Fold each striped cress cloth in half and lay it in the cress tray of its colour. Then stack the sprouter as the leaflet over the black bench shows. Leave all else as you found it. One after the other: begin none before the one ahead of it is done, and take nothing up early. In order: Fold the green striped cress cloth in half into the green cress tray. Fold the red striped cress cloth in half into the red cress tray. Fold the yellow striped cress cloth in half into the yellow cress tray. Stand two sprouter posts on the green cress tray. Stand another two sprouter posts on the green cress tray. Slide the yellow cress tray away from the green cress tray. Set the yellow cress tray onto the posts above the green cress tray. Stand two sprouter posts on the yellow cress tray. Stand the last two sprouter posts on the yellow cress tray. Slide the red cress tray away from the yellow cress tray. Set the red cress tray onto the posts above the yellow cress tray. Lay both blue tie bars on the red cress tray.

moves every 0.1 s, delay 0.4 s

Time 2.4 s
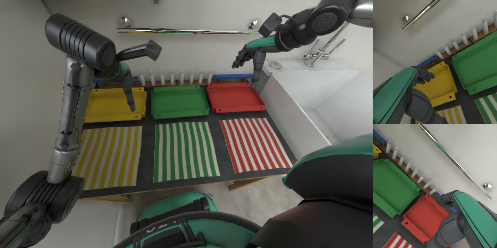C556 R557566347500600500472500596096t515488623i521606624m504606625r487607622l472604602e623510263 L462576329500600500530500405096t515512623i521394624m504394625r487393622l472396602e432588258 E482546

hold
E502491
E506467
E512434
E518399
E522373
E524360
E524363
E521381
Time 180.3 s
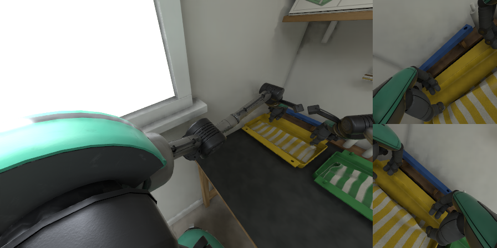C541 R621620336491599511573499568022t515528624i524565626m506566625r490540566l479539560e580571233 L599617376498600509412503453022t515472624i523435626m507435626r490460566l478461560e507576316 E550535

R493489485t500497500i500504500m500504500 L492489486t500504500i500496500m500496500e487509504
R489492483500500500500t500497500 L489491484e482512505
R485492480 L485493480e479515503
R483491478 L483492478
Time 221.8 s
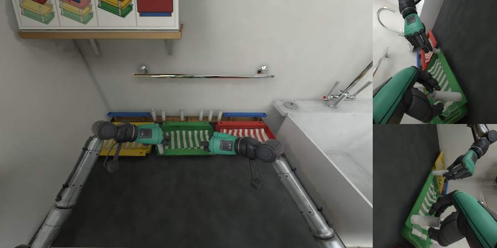C543 R530611333495573569400492501028t511525624i525567625m507569625r490543557l478541552e589604231 L475608336508587549401510499025t514475624i524433625m507437624r490458558l478459552e420604245 E500533

Rr500500502 Lr500500502l500500502
hold
Rr500500502l501500501 Lr500501501
Rr500499501 Lr500501501
hold
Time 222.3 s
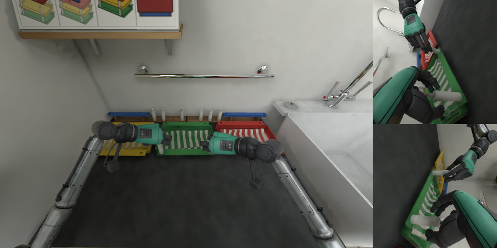C543 R530611333495572569400492501034t515522624i524572625m507571625r490541564l478540557e589604231 L475608336508587549401510499035t514478624i524429625m507429625r490459564l479461558e420604245 E500533

Rl500499501
R500497499 L500497499
R500494498 L500494498
R500490498e498501502 L500490498
R500488498e498501503 L500488499
R500485499e499500506 L500485499
R500482500 L500482500
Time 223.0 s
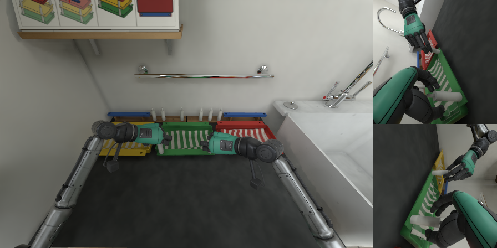C543 R530611333495573569400492501034t515522624i524572625m507571625r490540566l479539559e589604231 L475607335508587549401510499035t514478624i524429625m507429625r490460566l479461559e420604245 E500533

R500478503 L500477503
R500475507 L500475507
R500479511 L501479512501500500500
R499486515 L502487515502500500500
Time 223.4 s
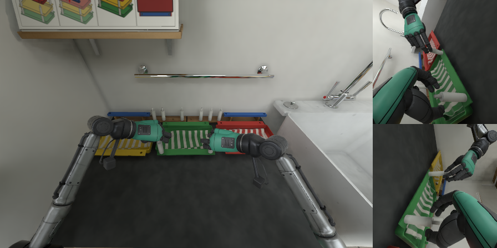C543 R530606332495573569400492501034t515522624i524572625m507571625r490540566l479539560e589604232 L475602335508587549401510499035t514478624i524429625m507429625r490460566l479461559e419603247 E500533

R498493520500500499500 L506494518504500501500
R497497524501500498500 L510499522505500502500
R497500529e489496524 L515501527506500503500
R496501534501500499500 L519502532507500503500
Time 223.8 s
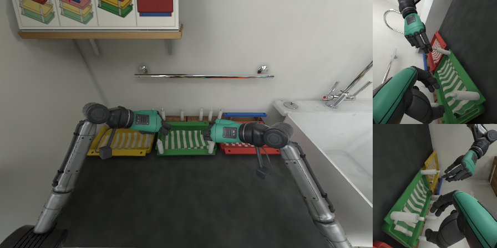C543 R530597335495573569400492501034t515522624i524572625m507571625r490540566l479539560e589603239 L475593338508586550401510499035t514478624i524429625m507429625r490460566l479461559e419600254 E500533

R495501537501500498500 L522502535507500502500
R495501539 L524503536507500502500e522494521
R495501540501500498500 L524503536507500502500
R495501540 L524504536507501502500
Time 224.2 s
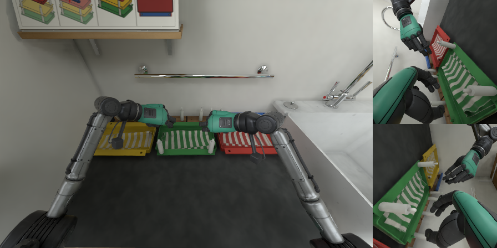C543 R529596346496572569400494501034t515522624i524572625m507571625r490540566l479539560e587601249 L480593348506583556400507499035t514478624i524429625m507429625r490460566l479461559e422598260 E500533

R495502537501500498500 L522504534507501502500
R496502534t500502500i500497500m500498500 L519504532507500502500t501497500i500502500m500502500e507486519
R497502530502500498500i500498500m500499500 L513504528507500502500i500501500m499501500e503487515
R497502526t501507499i499497499m499497499r500501498l500501498 L507505524506500502500t501493499i500503500m499503500r500499498l500500498e503490511
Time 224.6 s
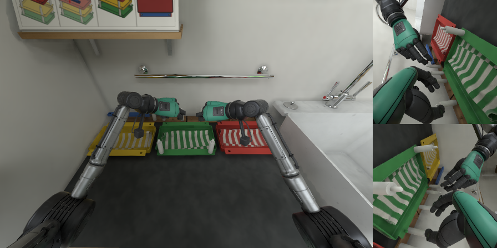C543 R527597362499572570400497501034t515522624i524572625m507571625r490540566l479539560e582598261 L489594363503578563400504500035t514478624i524429625m507428625r490460566l479461559e430595269 E500533

R498505521t500499500i500499500m499500500r500501500l501500500 L505507520504500501500t500499500i500501500m500500501r499500500l500500501e502491509
R499508518t500502500i500498500m500498500r500500499 L502508518t500496500i500502500m500502500r500500499l501500500e498490510
R499511517t500498501i500501501m500500501r500500501l500500501 L500511516t500503500i500499500m501500500r500500501l501500501e500491508
R499513516t500502500i500499500m500499500 L500513515t500502500r500500501e503494506
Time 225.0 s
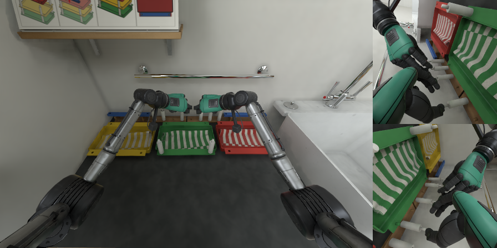C543 R526598376500571570400500501031t515524624i524570625m507570625r490540566l479539559e577592271 L496596376501572569400501501031t515476624i524430625m506430625r490460566l478461559e435590277 E500533

R500514513t500499500i500501500m500501500 L500515513i500499500m500499500e502494505
R500515510t500499500 L500515510e498493505
R500514508 L499513508e498494504
R500512505 L499511506
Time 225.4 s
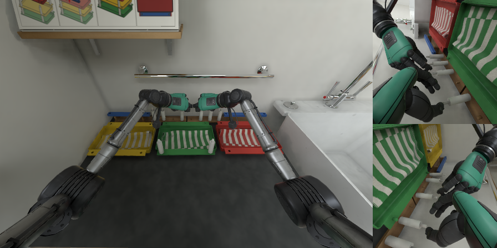C543 R526602384501571571400500501029t515525624i523569625m506569625r490540565l479539559e574589276 L497600383501571570400500501028t515474624i524431625m507431625r490460565l479461559e435586281 E500533

R500507502
L500501501
hold
R500499500
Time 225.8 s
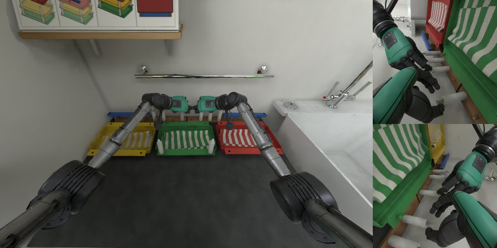C543 R526608388501571571400500501030t515525624i524569625m506569625r490541566l478539560e571588278 L497605388501571571400500501030t515475624i524430625m506431625r490460566l479461559e436583283 E500533

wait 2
R500501501 L500502502
R499503503 L501504504
R498505505e501495504 L501506506
R498506506e503493505 L501507506
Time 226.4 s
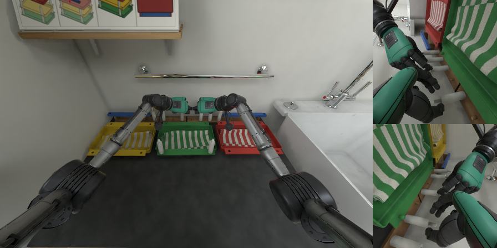C543 R526609388501570571400500501030t515524624i524569625m506570625r490541566l478539560e571588278 L497606389501571571400500501030t515475624i524430625m506430625r490460566l479461559e436583283 E500533

R498507506 L501508507
R498507506 L501508507
R498506507 L501507507
R499505507m500502501 L501506506m500498501
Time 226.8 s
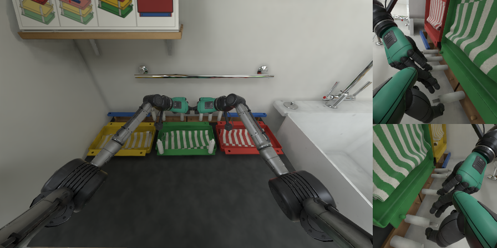C543 R526610389501570571400500501029t515524624i524569625m506569625r490541566l478539560e571587279 L497608390501571571400500501029t515475624i524430625m506431625r490460566l479461559e437583284 E500533

R499505505 L501504505
R500503504m500503501 L501503504
hold
R499500501 Lm500498500
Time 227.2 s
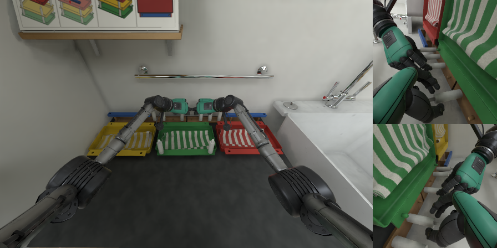C543 R526613392501571571400500501029t515524624i524569625m506568625r490541566l478539560e570585281 L497611393501571571400501501029t515475624i524430625m506432625r490460566l479461559e440581285 E500533

R499500500
hold
hold
L502499500
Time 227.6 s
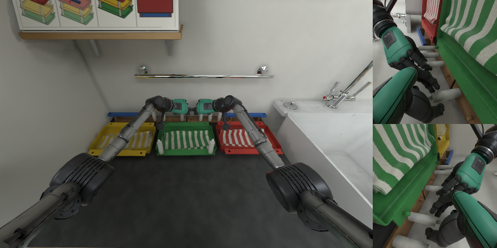C543 R526615394500571571400500501030t515524624i524569625m506569626r490541566l478539560e569584282 L497613395501571571400501501029t515475624i524430625m506431626r490460566l479461559e442580286 E500533

Rt500502500i500497500m500497499 Lt500499500i500502500m500502500
Rt500504500i500495500m500494499 Lt500496500i500505500m500505500
Rm500495500 Lm500505500
Rt500503500i500495500m500496500 Li500505500m500505500
Rt500503500i500495500m500495500 L500500500t500497500i500505500m500505500
Rt500503500i500495500m500495500 Lt500497500i500505500m500505500
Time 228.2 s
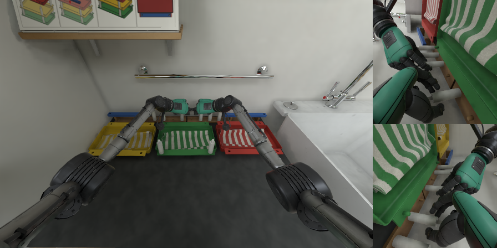C543 R526615394500570571400500501027t515525624i524568625m506567625r490541566l478539560e569584282 L497613395501571571400501501028t515475624i524432625m506433625r490460566l479461559e442580286 E500533

Rt500499500i500499500m500495500 Lt500497500i500505500m500505500
Rt500502499i500499499m500500499 Lt500499500i500501500m500501500
Rt500507499i499497499m500499499r500500499l501500499 Lt500495499i499502499m500502499r500500499
Rt501510498i499496499m500499499r500500497l501500497 Lt501490497i499504498m500503497r500500497l500500497
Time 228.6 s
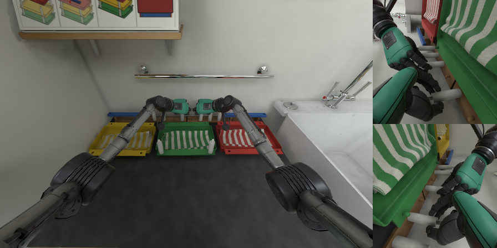C543 R526615394501570571400500501018t515529624i524562626m506561625r490541566l478539560e569584282 L498613395501571571400500501018t515471624i524438625m506439626r490460566l479461559e442580286 E500533

Rt500507499 Lt501489497
Ri500495499m500496499r500500497l500500497 Lt501489497i499505498m500505498r500500497
Rr500500497l500500498 Lt501490498r500500497l501499498
Rt501507498l500500498 Li499506499l501499498
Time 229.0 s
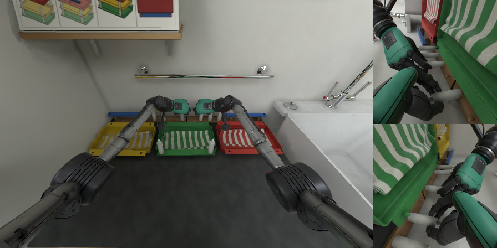C543 R526615394501570571400500501016t515529624i524561625m506560625r490541565l479539559e569584282 L498613395501571571400500501016t515471624i524439625m506441626r490460566l479461559e442580286 E500533

Rt501508498r500500497l500501498 Lr500500497l501499498
Rl500501498 Ll500500498
R501499500r500501497l500501498 L500499500r500499497l500500498
R501497500l500501498 L500497500
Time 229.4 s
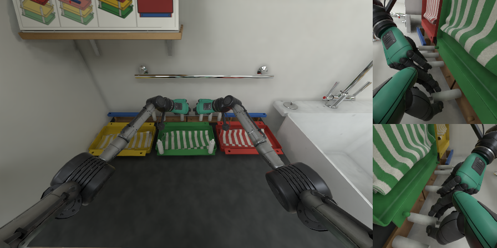C543 R526615394501570571400500501016t515529624i524561626m506560625r490540561l479539555e569584282 L498613395501571571400500501015t515470624i523439625m506441625r490460562l479460556e442580286 E500533

R500495500t501509498 L500495500r500499498l500499498
R500493500i499495498r499501499l500501499 L500493500
R500492499m500496498r499501499l500501499e505497502 L500492500
R500491499e506497502 L500491500r499499499l500499499
R500490498r500501499 L499490498
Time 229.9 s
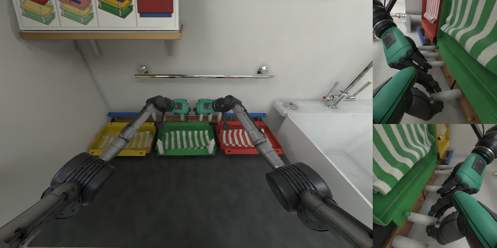C543 R526615394501571571400500501016t515529624i524561626m506560625r490541558l478541552e569584282 L498613395501571571400500501015t515470624i524439626m506441625r490459558l479460553e442580286 E500533

R500488496t501510497 L498488495
R500486493 L496487491r500499499
R501485490 L494485487
R502487488 L490487485
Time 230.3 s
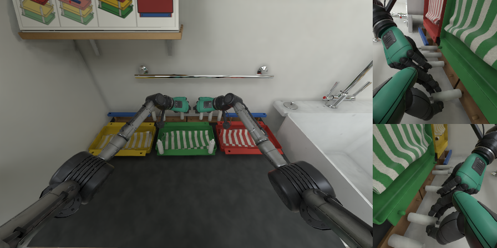C543 R526612394501570571400500501015t516530624i524561625m507560625r490542557l478542551e570583282 L498610395501571571400500501015t515470624i524439626m506441625r490459557l478458551e441579287 E500533

R503491488 L488490486
R503494489 L484494487
R506496489 L480496487
R507497489 L476497486
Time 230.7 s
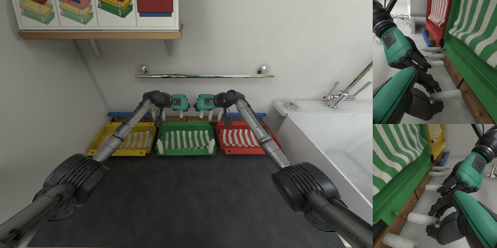C543 R526606392501570571400500501015t516530624i524561625m507560625r490543556l478542551e573584281 L496605392501571571400500501015t515470624i524439626m506441625r490458556l478458551e437581285 E500533

R508497489 L474498487499500499500
R506499490 L476499490
R505500491 L480500494
R504501493500500499500 L484501496
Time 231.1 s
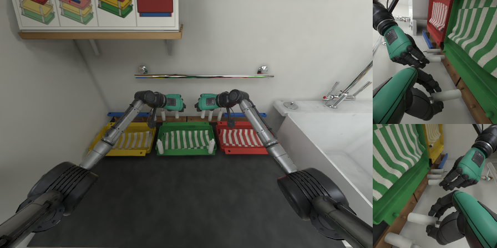C543 R527604387501570571400500501015t516530624i524561625m507560625r490543556l478542551e576586278 L490602386501571571400500501015t515470624i524439626m506441625r490457556l478458551e430584281 E500533

R503502494 L487502497
R502502495 L490502498
R502503496 L493503499
R501502498 L495503499
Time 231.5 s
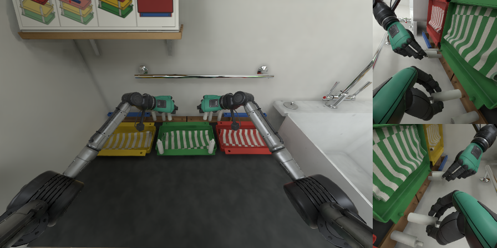C543 R530603383501570571400500501015t516530624i524561625m507560625r490543556l478542551e580588275 L480601382502571570400501501015t515470624i524439626m506441625r490457556l478458551e423585277 E500533

hold
hold
hold
hold
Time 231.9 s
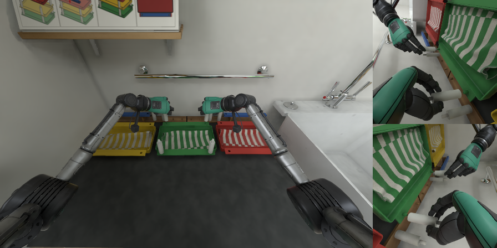C543 R531604381501570571400501501015t516530624i524561625m507560625r490543556l478542551e581589273 L476602381502571570400501501015t515470624i524439626m506441625r490457556l478458551e420586275 E500533

hold
L501499500
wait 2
L500499500
Lm499504499
hold
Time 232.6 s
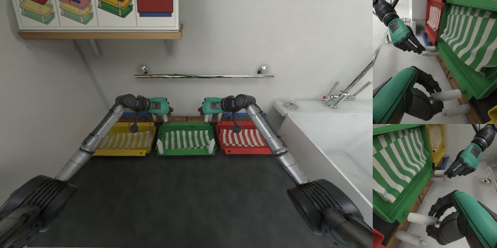C543 R531605381501570571400501501015t516530624i524561625m507560625r490543556l478542551e581589273 L475603381501571570400501501015t515470624i524439626m506441625r490457556l478458551e420586275 E500533

R500500500 L500500499
R500502500500500501500 L500501499499500500500
R499503500 L499502499497500500500
R499503500499500501500 L500502500497500500500
L500502500498500500500
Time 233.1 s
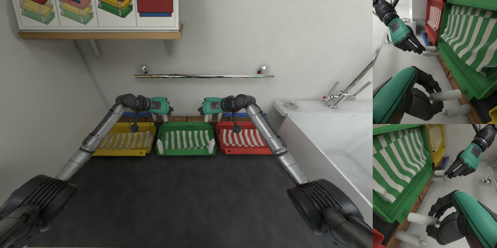C543 R531605381501570571400501501015t516530624i524561625m507560625r490543556l478542551e581589273 L476603381501571570400501501015t515470624i524439626m506441626r490457556l478458551e420586275 E500533

R500500500
hold
hold
R500501500 L500500499
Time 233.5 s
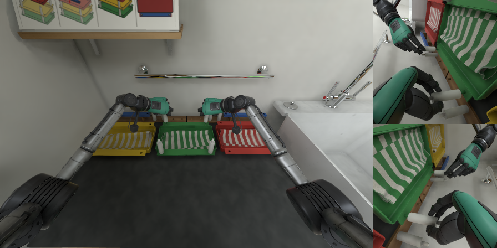C543 R530606381500571571400500501015t516530624i524561625m507560625r490543556l478542551e581589273 L476604381501573568400501501015t515470624i524439626m506442626r490457556l478458551e420585276 E500533

L500501499
R500502499 L500502499
R500502499 L500503499
R500504499 L500504499
R500504500 L500504500
R499504500 L500503500
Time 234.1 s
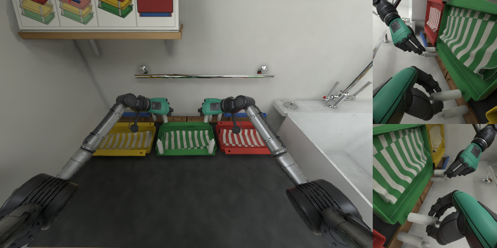C543 R530606381500571570400499501015t516530624i524561625m507560625r490543556l478542551e580589273 L475604381501574568400501501015t515470624i524439626m506442626r490457556l478458551e421585276 E500533

R500503500 L501503500
hold
hold
hold
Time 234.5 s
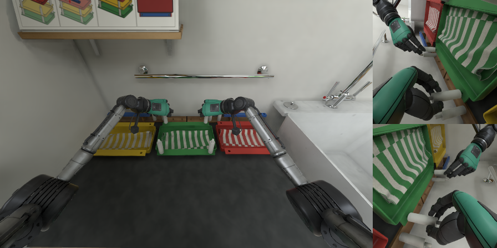C543 R530608381500571570400499501015t516530624i524561625m507560625r490543556l478542551e580590273 L475606381501574568400501501015t515470624i524439626m506442626r490457556l478458551e421586275 E500533

R500501500 L499500499
R499502500 L499501500499500499500
R499503500499500500500 L499503500
R500503500 L500503500
R500503500 L500503500
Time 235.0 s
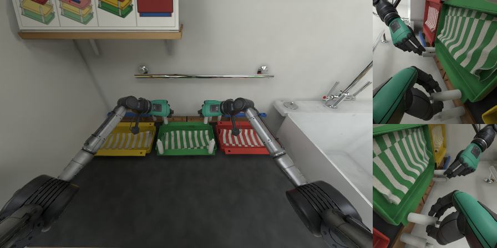C543 R530609381500571570400499501015t516530624i524561625m507560625r490543556l478542551e580590272 L476607381501574568400501501015t515470624i524439626m506442626r490457556l478458551e421586275 E500533

L500502500499500500500
R500502499
R500502500
hold
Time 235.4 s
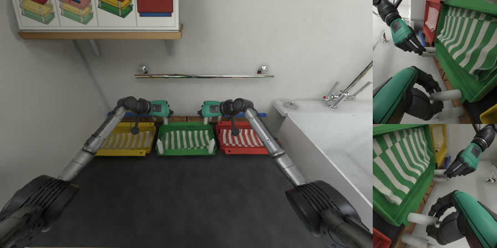C543 R530610381500572570400500501015t516530624i524561625m507560625r490543556l478542551e580590272 L475608381502574567400502501015t515470624i524439626m506442626r490457556l478458551e421586275 E500533

hold
hold
Rt501505499i499497499m500498499 Lt500495499i500503499m500502499
Rt500501500i500499500m500499500 Lt501500500i500501500m500501500
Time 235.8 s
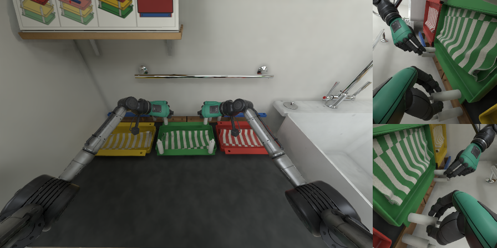C543 R530610381500571570400499501015t515530624i524561625m507560625r490543556l478542551e580590273 L475608381502575566400502501014t515470624i524439626m506442626r490457556l478458551e421586275 E500533

Rt500499500i500501500m500501500 Lt500501500i500499500m500499500
Rt500499500i500502500m500502500 Lt500501500i500498500m500498500
Rt500498500i500503500m500503500 L500501501t500502500i500497500m500497500
Rt500497500i500503500m500503500 Lt500503500i500497500m500497500
Rt500492500i500509500m500510500r500500503l501498502 Lt500508500i500491500m500489500r500500503l500502503
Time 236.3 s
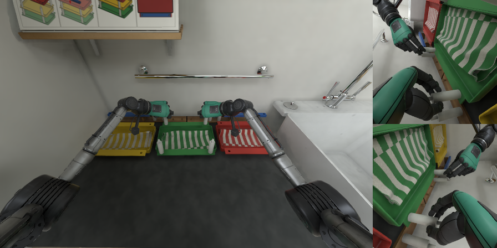C543 R530610381500571570400499501017t515529624i524561625m507560625r490543556l478542551e580590273 L475608381502575566400502501016t515471625i524439626m506441626r490457556l478458551e421586275 E500533

Ri500509500m500510500r500499504l500499503 Lt501508500i500490500m500488500r500501504l500501503
Rt500496500r500497504l501498505 Lt501505500r500502507l501502505
Rr500498505l500499504 Ll500501503
Rr500499505 Li500500499r500500504l500500503
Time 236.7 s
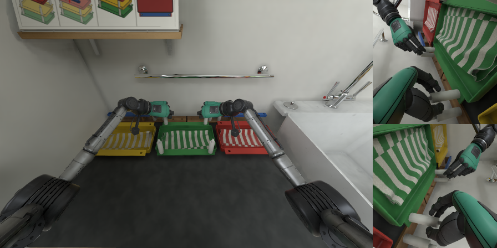C543 R530611381500572570400500501023t515526624i524565625m507564625r490543556l478542551e580590272 L475609381502575566400502501022t514474625i524435626m506438626r490457556l478458551e421586275 E500533

Rr500500504l500500502 Lr500500502l500500503
Lr500500502l501500502
Rr500500502l500500502 Lm501500499
Lr500500502l501500501
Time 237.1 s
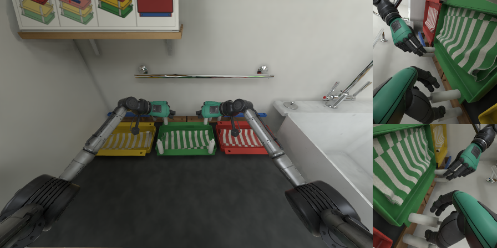C543 R530611381500572570400500501037t514520624i524573625m507573625r490540562l478540556e580590272 L475608381502575566400502501039t515480625i524426626m506427626r490459563l478460556e421586275 E500533

Rl501500501 Lt500499500
Ll500501501
Rl501499501
Le509507497
Le519513496
L501500499e524515495
Le525513496
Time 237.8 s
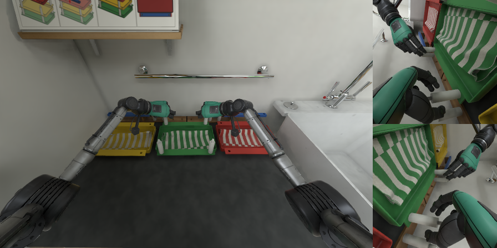C543 R530611381500572570400500501037t514520624i524573625m507573625r490540566l479540559e580590272 L475608381502575566400502501038t515480625i524427625m507427625r490459566l479461559e421586275 E500533

Le524510497
hold
L500500500
L500501499500500500500
